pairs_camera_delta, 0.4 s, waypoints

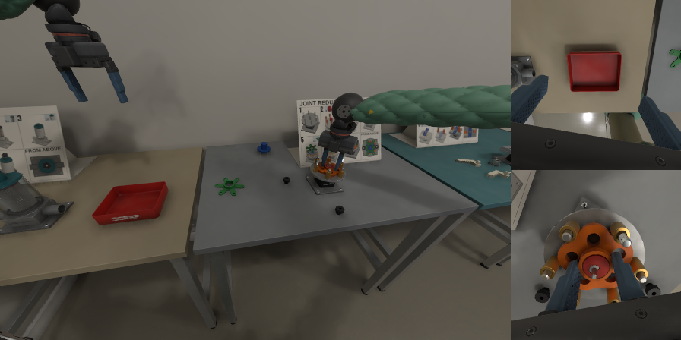R 281 -19 640, 0 81 58, 81 34 -48, 38. L -420 -199 466, -1 81 58, 100 5 -6, 110. Base. Camera 452, 0 -81 -58

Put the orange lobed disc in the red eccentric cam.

R: position x=-1 y=+1 z=+1 rotation rx=-0.1 ry=+0.0 rz=+0.0 grip=+15 | L: position x=+0 y=+0 z=+0 | base forward=+0 left=+0 turn_left=+0.0
